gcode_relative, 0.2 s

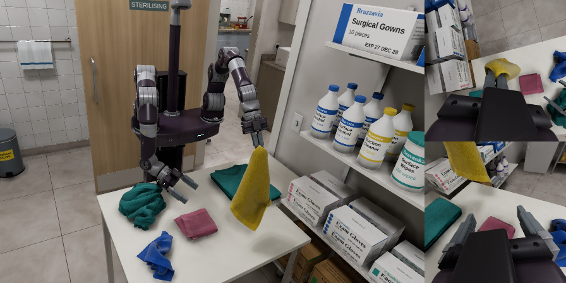R 441 -131 1011, 72 56 -41, 61 -79 -1, 94. L 573 90 1253, 54 4 -84, -36 -90 -27, 7. Base. Camera 1291 -624 1815, -72 49 -48, 51 85 10

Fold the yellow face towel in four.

T2 G91 G1 X0.7 Y-0.1 Z-0.2 A-2.6 B1.7 C4.5 S5.9
